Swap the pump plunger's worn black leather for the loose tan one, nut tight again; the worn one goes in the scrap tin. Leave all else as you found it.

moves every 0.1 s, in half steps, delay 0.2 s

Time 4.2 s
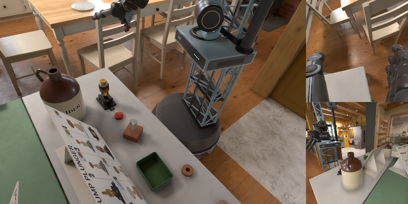C546 R453614510448566554585534541152t500408676i530590678m500590678r470590678e549473501

hold
R500502490492508502500t500503500i500497500m500497500r500497500
R498506476479520507500t500507500i500493500m500493500r500493500
R498508466472528511500t500510500i500490500m500490500r500490500
R500508465470530512500t500510499i500490499m500490499r500490499
R499508463470528513500t500509499i500490499m500490499r500490499
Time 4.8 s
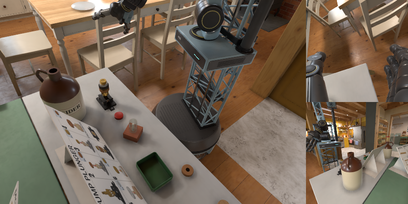C546 R453615506451570552587542525144t500415677i530582679m500582679r470582679e548473501

R499510461473528517500t500507500i500490500m500490500r500490500
R498512457469536516500t500506500i500490500m500490500r500490500
R496512450463544515500t500507500i500490500m500490500r500490500
R497512445459548516500t500507500i500489500m500489500r500489500
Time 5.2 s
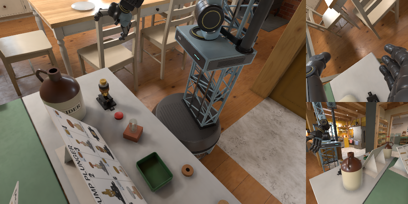C546 R452617496455577546582555488119t500425676i530568678m500568678r470568678e546474500

R498514443461550516500t500508499i500489500m500489500r500489500
R498516443461552516500t500508499i500489500m500489500r500489500
R496514443461554516500t500509500i500489500m500489500r500489500
R498514443462554513500t500509500i500489500m500489500r500489500
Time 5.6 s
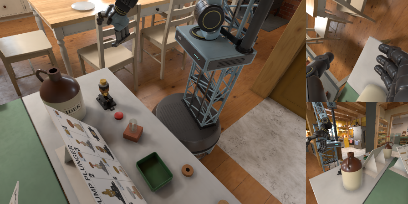C546 R452621484462584539562554443096t500434676i530554678m500554678r470554678e543475498

R498514441464556511500t500510500i500489500m500489500r500489500
R496516443465556509500t500511500i500489500m500489500r500489500
R496514443467558508500t500510500i500495500m500495500r500495500
R498514443468560506500t500510500i500496500m500496500r500496500
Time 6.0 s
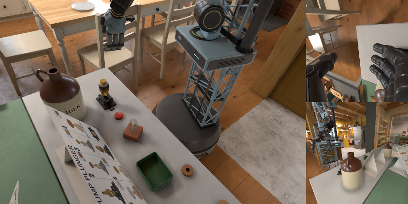C546 R452624471469590531526539412072t500446676i530541678m500541678r470541678e538476496

R498516443468560506500t500511500
R496516443470560505500t500501500i500499500m500499500r500499500e470512495
R496516443472560503500t500507499i500494499m500494499r500494499
R496514443473562500500t500502500i500499500m500499500r500499500
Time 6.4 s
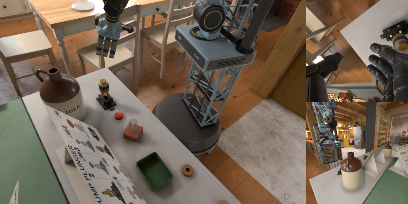C546 R451627459477595523481518404062t500454676i530539678m500539678r470539678e532479494

R498514443473562500500t500505500
R498514443475562500500t500507499i500498500m500498500r500498500
R497516445477564497500t500515497i500493499m500493499r500493499
R496516443478564495500t500501500i500501500m500501500r500501500
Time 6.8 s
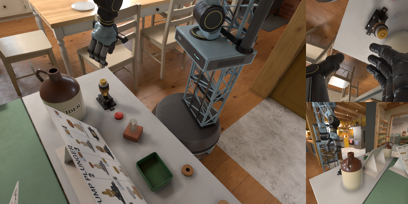C546 R451630448485598515444504417055t500459676i530537678m500537678r470537678e526482491

R498516443482564492500
R498516443484562492500
R497516445484560492500
R498514457486552493500
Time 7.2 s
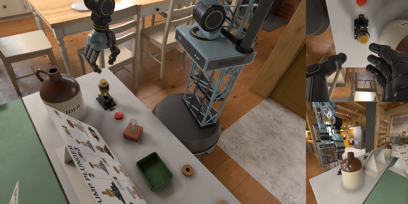C546 R451634433496600505409498458053t500461675i530537678m500537678r470537678e520486486

R499510469490538494500
R499506480495522497500
hold
hold
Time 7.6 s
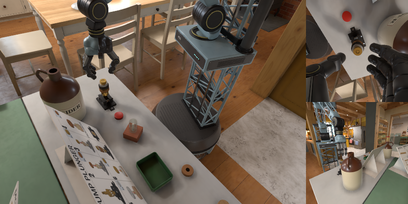C546 R450636427500600500402500481054t500460676i530538678m500538678r470538678e516489483

hold
hold
R498512509t500502500i500498500m500498500r500498500
R496526516t500504500i500495500m500495500r500495500
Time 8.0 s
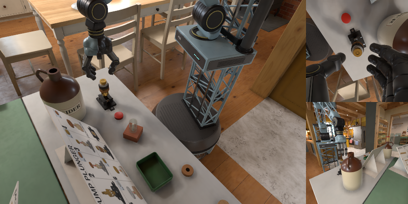C546 R450636428500600500402500481054t500460676i530538678m500538678r470538678e516489483

R494536518t500504500e475514506
R495538514t500505500i500496500m500496500r500496500
R496540509t500506499
R499540504t500501500
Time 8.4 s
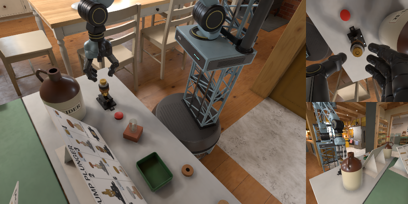C546 R449644431500600500402500481045t500465676i530533678m500533678r470533678e512491483

R499536502t500503500i500499500m500499500r500499500
R500530500t500510498i500495499m500495499r500495499
R502518500t500502500i500499500m500499500r500499500
Rt500497501
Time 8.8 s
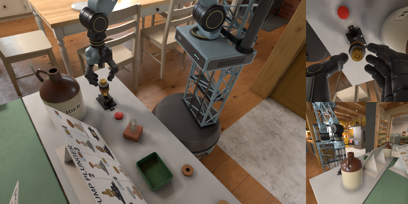C546 R449651431500600500402500481035t500471675i530530677m500530677r470530677e507495481

R500498502i500502501m500502501r500502501
hold
Rt500507500m500491500
Rt500508500m500490500
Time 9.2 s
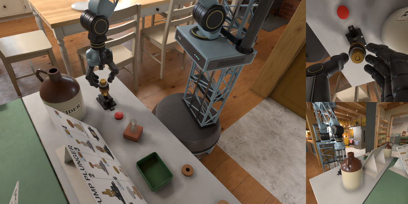C546 R449651431500600500402500481041t500467676i530531678m500531678r470531678e507495481

Rm500491500
R500500500m500492499
Rt500504500m500488498
Rt500506500m500487498
